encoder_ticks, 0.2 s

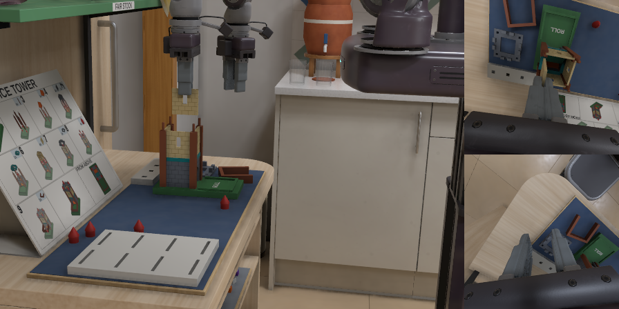R joints 8 13 51 86 0 29 -57, 420 -238 208, 1 0 -100, -76 65 -1, 32. L joints -25 41 21 74 0 44 28, 489 -12 230, -1 0 -100, -4 100 1, 3. Torso joints 897. Base. Camera 112 1452 467, 18 -95 -25, -98 -19 2
2135,2201,2632,3022,2047,2377,1395,32,1762,2509,2292,2890,2047,2554,2365,3,897,0,0,2048

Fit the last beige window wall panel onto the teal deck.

2135,2201,2632,3022,2047,2377,1396,32,1763,2512,2292,2888,2047,2553,2364,0,897,0,0,2048
